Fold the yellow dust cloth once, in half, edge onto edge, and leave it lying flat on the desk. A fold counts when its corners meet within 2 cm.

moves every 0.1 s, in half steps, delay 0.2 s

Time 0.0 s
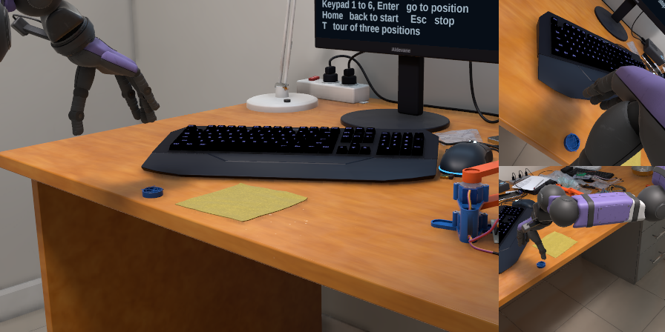C515 R444564563499600500573501568093t515490622i521603619m504605623r487605619l472601598e424521472

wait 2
Ri501500500r500493502l500498501
Ri502500500m501500500r500464501l501481507
Rm502500500r501442485l504457503
Rm502500500r503441464l509440481
Ri501500500r504464462l509453467
Rr503485473
Rl502496488
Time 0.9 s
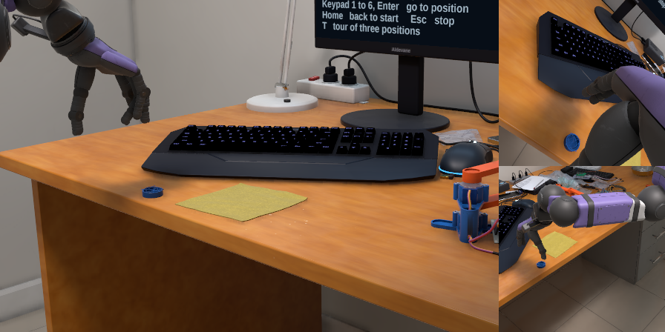C515 R443564563499600500573501568093t515490622i523603619m506605623r490539598l478545594e424521472

Rt500501500m500499500r500499494l502499494
R511500496t500509500i500492502m500491500l501499497
R527500491t500512500i500490503m500488500
R547502486t500511500m500488500
R562502479t500511500i500491502m500488500
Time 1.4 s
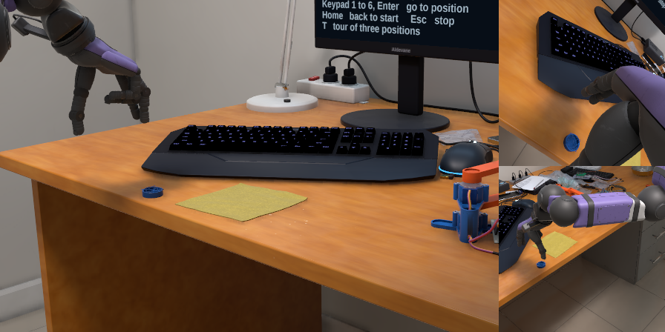C515 R445564563499600500573501569089t515496622i524599620m506600623r491532578l481533571e425521471

R575504474500498500500t500511500i500490501m500488500
R584506473t500510500i500489501m500488500
R588510471t500507500i500488500m500495500
R588514471t500505500i500496500m500495500
R588520471502498499500t500505500i500497500
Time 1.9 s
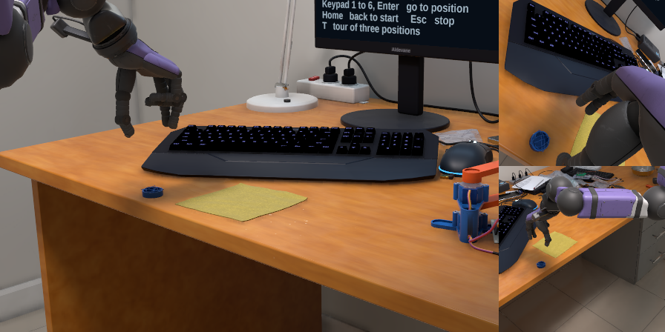C515 R464565557499600500572501569055t515512622i524583623m506581623r491532578l481532571e433525464

R586524472t500499500i500497500m500496500r500499499l501500500
R580534474t501513497i499488499m500489497r500499497l502499497
R573544478t500502500i500499500m500499500r500499500l501500500
R559550481502498499500t500508498i500496499m500497499r500500499l501500500
R538552486t499496501i500505500m500505501r500500501l500501502
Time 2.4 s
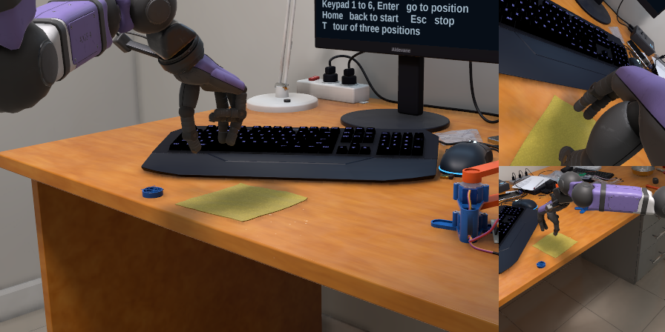C515 R487572549499600500572501570035t516522621i523572623m506572622r491531577l482532569e440528453

R519546493i500503500
R508536498
R503522501
hold
hold
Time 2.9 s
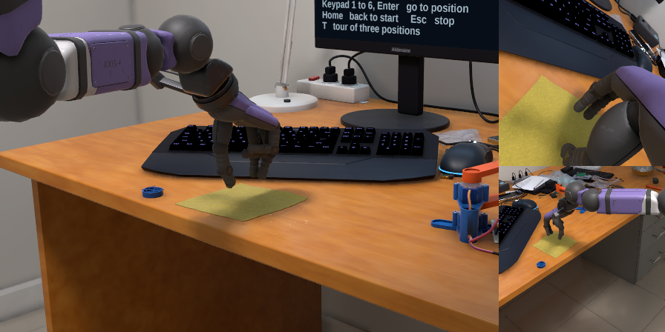C515 R495584546500600500571500570042t515519622i524576623m506576623r491531578l481532570e442529450

hold
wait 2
R499504498
R496506498498500501500
R496508498
R496508500
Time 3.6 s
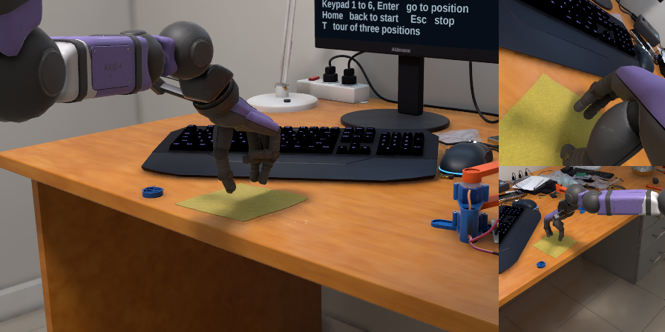C515 R495585546500600500571500570042t515519622i524576623m506576623r491531578l481532570e442529450

R496508498497498499500
R496508498
R497508499
R496508498
R496510498
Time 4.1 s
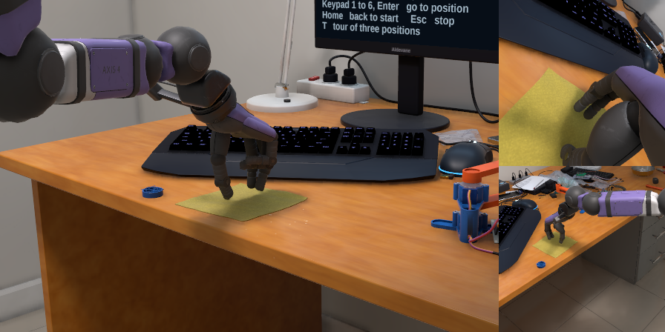C515 R494587546500600499570501571042t515519622i524576623m506576623r491531578l481532570e442529450

R498510501
R500510500
R500510500
R500512500
R500510500
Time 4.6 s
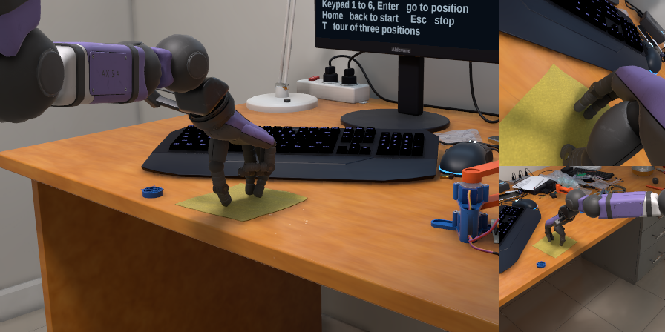C515 R493590546500600499570501571042t515519622i524576623m506576623r491531578l481532570e442529450

R499500498
Rt501501500m501502501
hold
Rm500501500
hold
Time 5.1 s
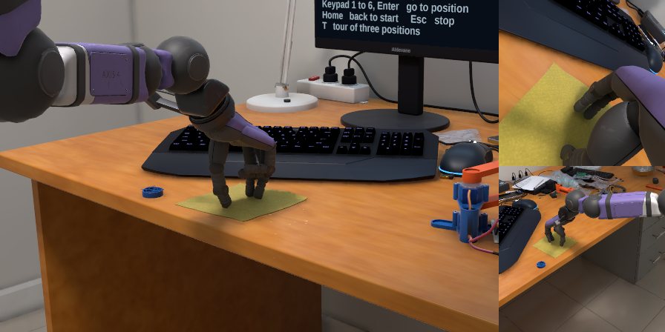C515 R493590546500600499570501571042t515519622i524576623m506576623r491531578l481532570e442529450

hold
R500504500
R502508499
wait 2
R499508498498500501500m500502501
hold
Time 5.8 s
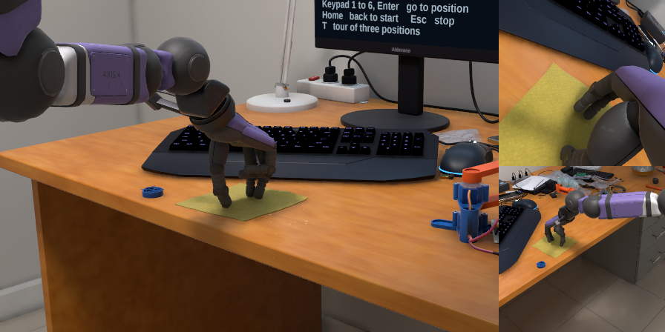C515 R493590546499600499570501571043t515518622i524576623m506576622r491531578l481532570e442529450

hold
Rt501501500
Rm501503501
Rm501504501
Rt501505500i500497500m500498501
R498508497i500496500m500497500
Rt500505500i500496500m500496500
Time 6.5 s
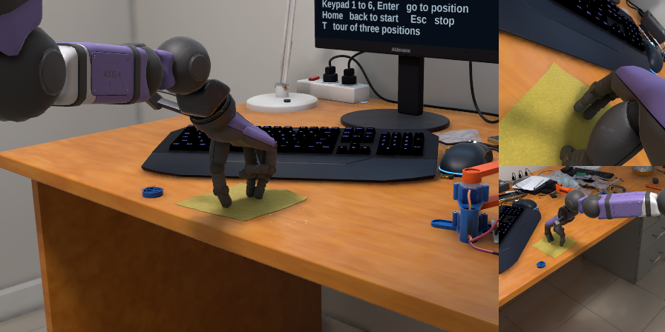C515 R493590546499600498570502571042t515518622i524576623m506575622r491531578l481532570e442529451

Rt500504500i500496500m500496500
Rt500504500i500496500m500496500
Ri500496500m500496500
Rt500504500i500496500m500496500
Rt500505500i500496500m500497501
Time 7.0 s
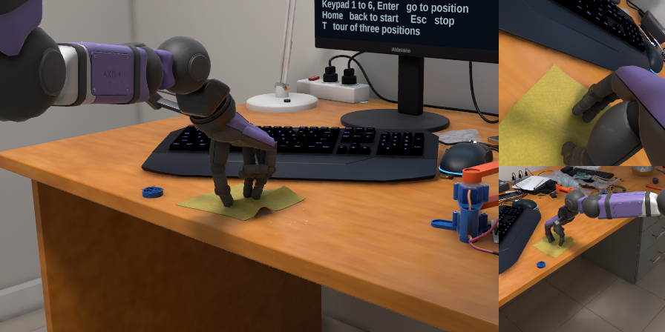C515 R493590546499600498570502571032t515522622i524569623m506569622r491531578l481532570e442529451

Ri500496500m500497501
Rt500505500i500495500m500496501
Rt500505500i500495500m500495500
Rt500505500i500495499m500495500
Rt500505500i500496499m500495500
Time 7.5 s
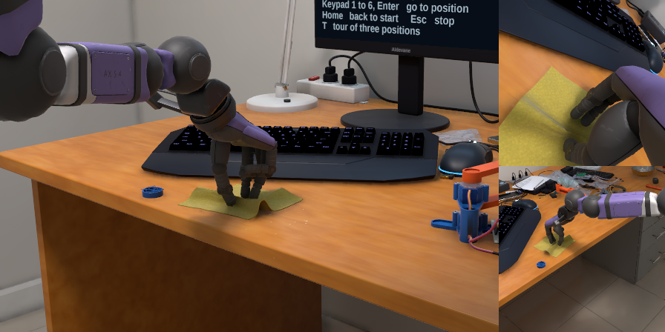C515 R493590546499600498570502571021t515527622i524563623m506563623r491531578l481532570e442529451

Rt500505500m500496500
Rt500506500m500496500
Ri500501500m500496500
R501508497t501507499m500496500
Rt501508499m500496500
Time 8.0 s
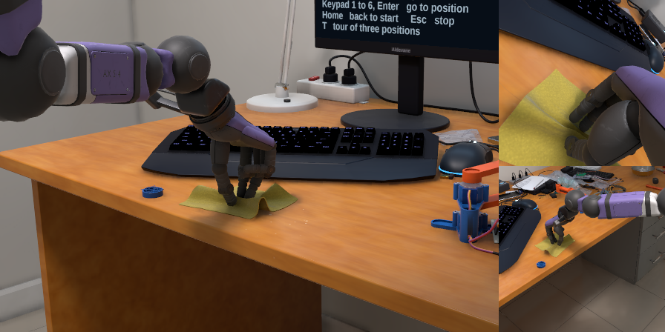C515 R493590546499600498570502571012t514530623i524559622m506556623r491531578l481532570e442529451

R501506497i500502501m500496501
Rt500506500i500505501m500496500
Rt500505500m500495500
R498508497t500505500
Rt500506500
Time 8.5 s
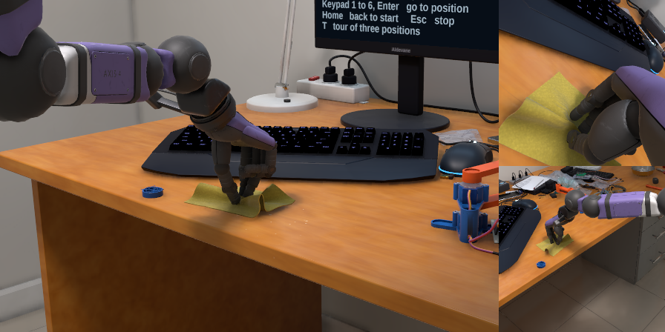C515 R493590546499600498570502571005t515537622i524564623m506550623r491531578l481532570e442529451

R498510497t501507497i500495499m499496498r500500499l501500500
Rt501514494i499491498m499493496r500499496l501499497
Rt502518492i499490498m499490495l502499496
R500508496r500499496
Rr500499496l502500496
Rt501518493i499497499r500499496l502500496
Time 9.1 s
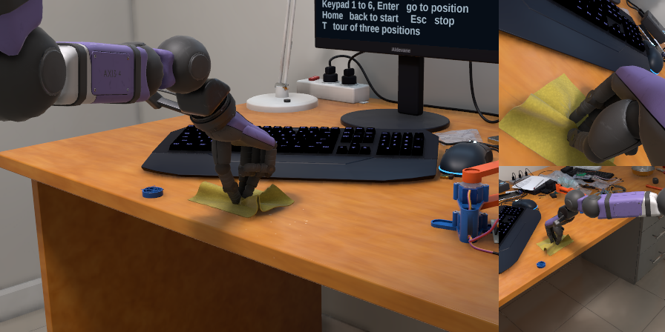C515 R493590546499600498570502571000t516539622i523556622m507549623r491530575l482531567e442529451

Ri499497499r500499496l501500496
Rr500499496l501499496
Rm497490495r500499496l500499496
Rr500499496
Rr500500496l500500498
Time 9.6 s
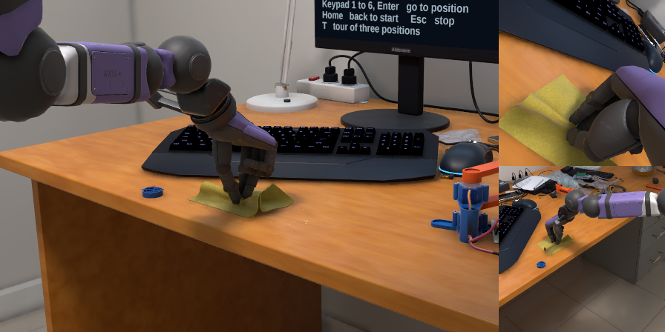C515 R494590546499600498570502571000t516539622i523555621m508549624r492529570l483530561e442529451

R498508497r500500496l501501498
hold
Rr500500497
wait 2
R498494497502502499500r500501498
R496486493
R497474495503500501500l500500501
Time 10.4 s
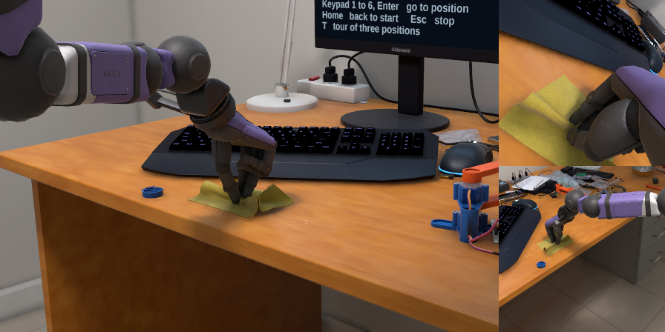C515 R493590546499600498571502571000t516539622i522555621m507550624r492528565l483531556e442529450

R501464497501500502500
R501460497494500506500
R499460498487500510500
R499466498483500515500
R496474498481500518500
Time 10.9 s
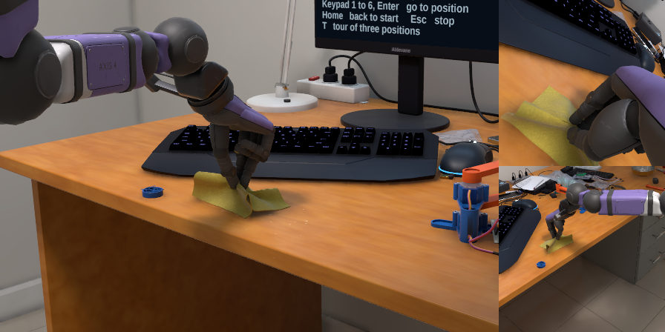C515 R493580544496600495571506570000t516540622i522555621m507550624r492529564l483531556e442529452

R497486499486500515500
hold
hold
hold
hold
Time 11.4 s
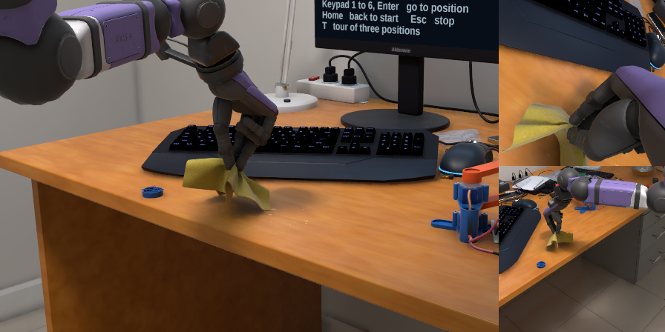C515 R492577544486598486569520569000t516540622i522555621m507550624r492529564l483531556e444527459

hold
hold
hold
hold
hold
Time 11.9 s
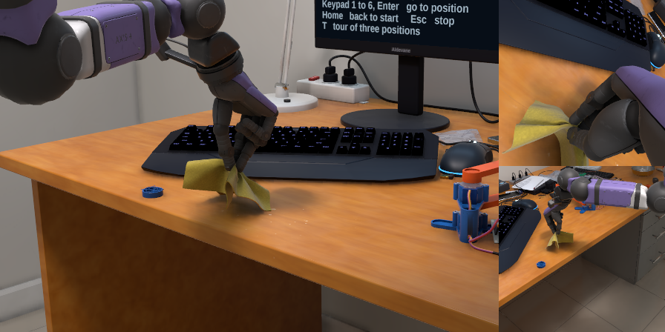C515 R492577544486598486569520569000t516540622i522555621m507550624r492529564l483531556e444526459

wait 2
Rm498492496
Rm500503500
Rm499503500
Rm499503500
Rm499503500
Rm499503500
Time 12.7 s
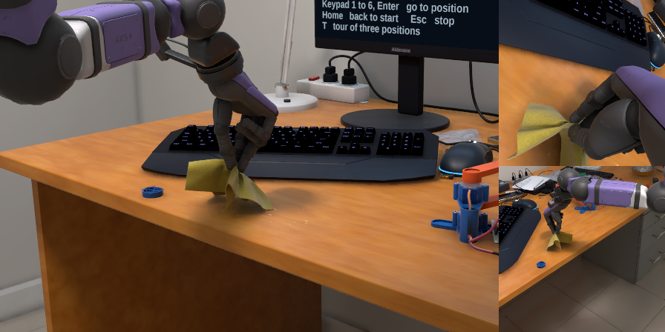C515 R492577544486598486569520569000t516544621i523557622m506555625r492529564l483531556e444526459

Rm499503500
hold
Rm499499499
hold
hold
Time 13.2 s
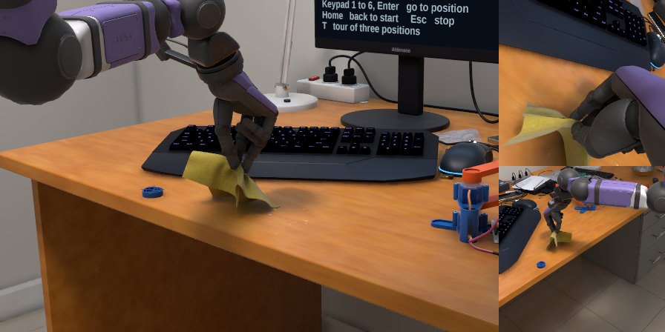C515 R492577544486598486569520569000t515547620i523559622m504560625r492529564l483531556e444526459

Rm500498499
hold
hold
hold
Rm500498499
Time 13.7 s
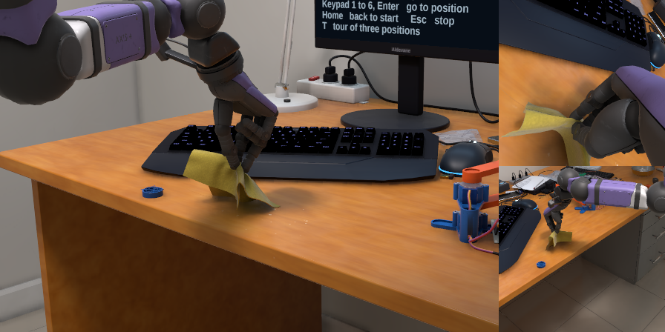C515 R492577544486598486569520569000t515547620i523559622m504558624r492529564l483531556e444526459

hold
R502496499491500508500
R503490501480500517500
R503486505474500523500
R498490501473500525500
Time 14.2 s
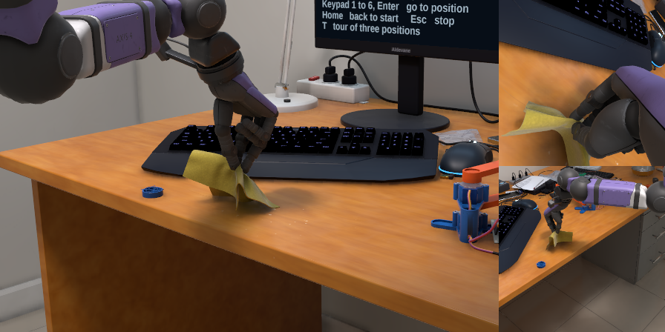C515 R492576543482597482569526568000t515547620i523559622m504558624r492529564l483531556e447524465

R498492501472500528500
R501494502472500528500
R502494503481500518500
hold
hold
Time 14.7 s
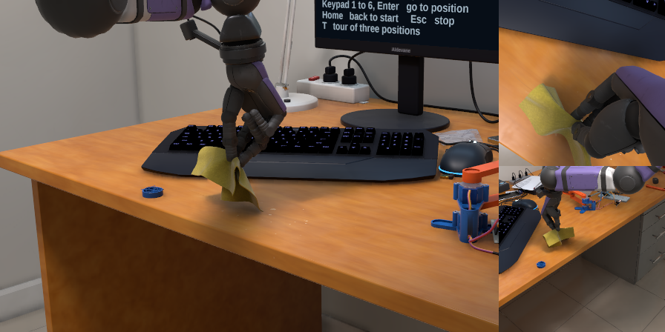C515 R491573543460583461559555559000t515547620i523559622m504558624r492529564l483531556e456508487

hold
hold
hold
hold
R512502500502504499500
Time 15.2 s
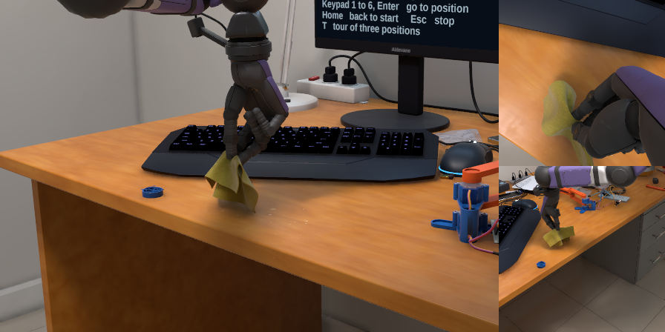C515 R491573543459582460558557558000t515547620i523559622m504558624r492529564l483531556e456508488

R522506498502510496500
R530508499504516495500
R530510503508518493500
R534512506508518493500
R532516507507518491500
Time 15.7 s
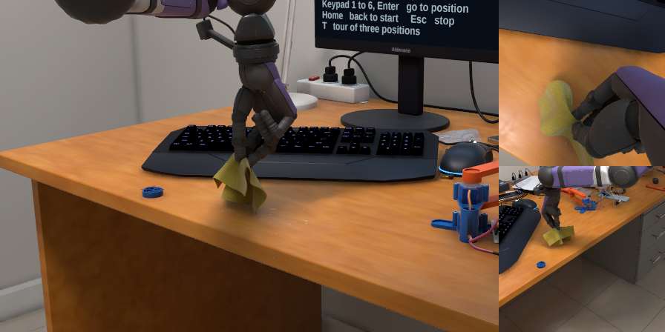C515 R495574544458584465564554554000t515547620i523559622m504558624r492529564l483531556e457511483

R529516510507516491500
R524516509506514494500
R517510506504510495500
hold
hold
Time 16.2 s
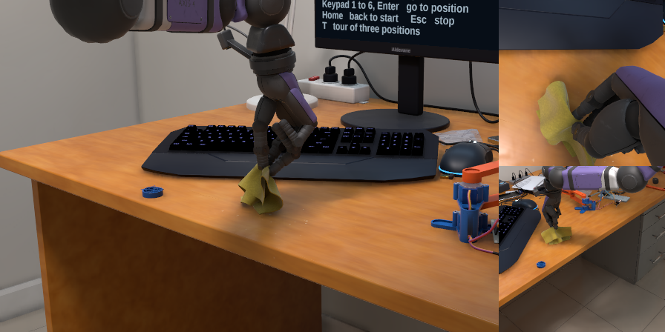C515 R504579546460588475576547546000t515547620i523559622m504558624r492529564l483531556e459514478

hold
hold
hold
hold
R513502502502500499500
R527504503503500498500
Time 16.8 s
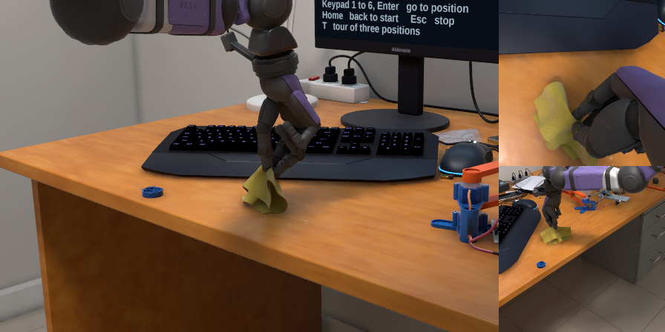C515 R504579546460588476576547546000t515547620i523559622m504558624r492529564l483531556e459514478

R533508501504500495500
R530512503505498492500
R527518503505498492500
R529520501505496492500
R529520501505496492500
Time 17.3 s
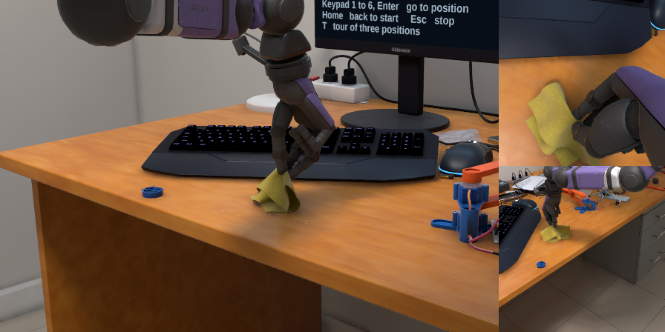C515 R511581547464591478577542548000t515547620i523559622m504558624r492529564l483531556e462514476

R525520504504496495500
R523520503504498495500
R522516501
R516512500502500496500
R516506500502500496500
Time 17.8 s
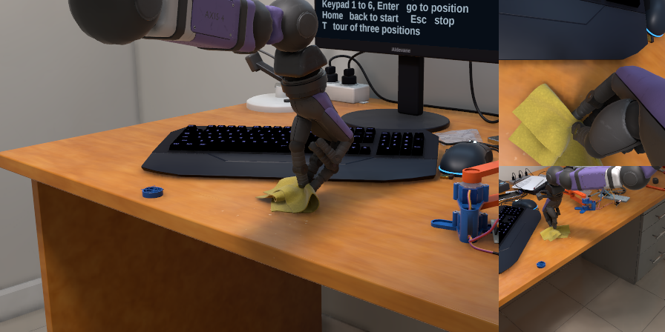C515 R518587547469593480578536551000t515547620i523559622m504558624r492529564l483531556e465514476

hold
R503500501
hold
hold
hold
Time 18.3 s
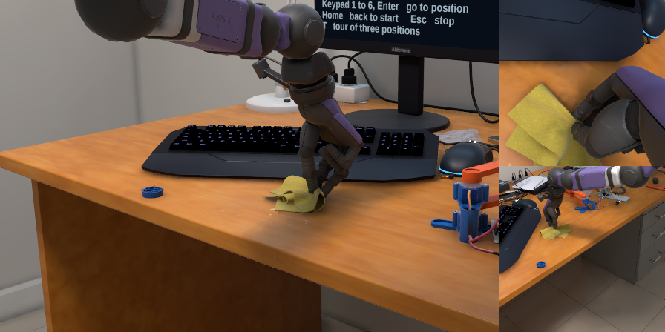C515 R521588547471594481578535552000t515547620i523559622m504558624r492529564l483531556e466513476

R491502496502500499500
R483502494
R473502490
R473500493
R471502490
R471500490
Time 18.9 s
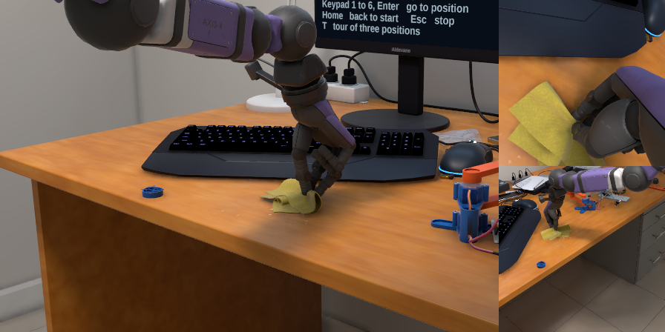C515 R517588546472594482579534552000t515547620i523559622m504558624r492529564l483531556e462517472

R472500491
R474500492
R483500494
hold
hold
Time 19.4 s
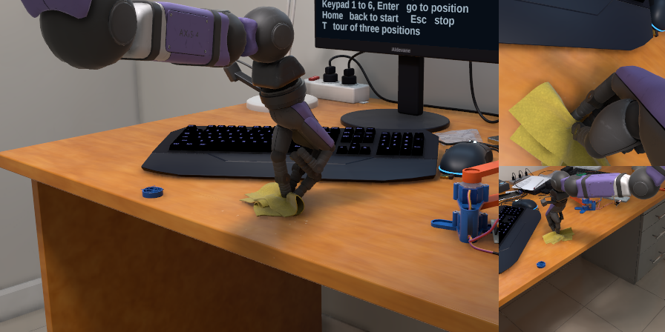C515 R509588544472594482579534552000t515547620i523559622m504558624r492529564l483531556e457520469

hold
R491500496
R480498493498500501500
R469498491
R468496493
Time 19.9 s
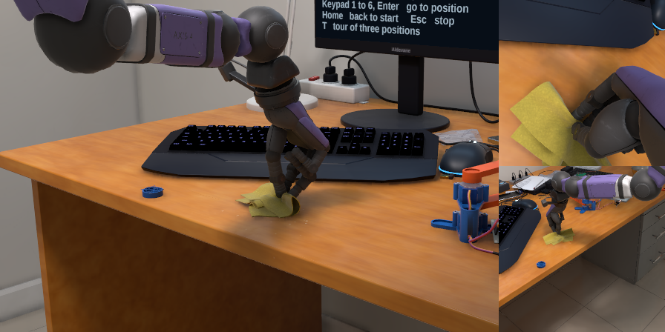C515 R507588543471594481578534552000t515547620i523559622m504558624r492529564l483531556e455521468

R464500491
R464500491
R464498491
R469500491
R480500493
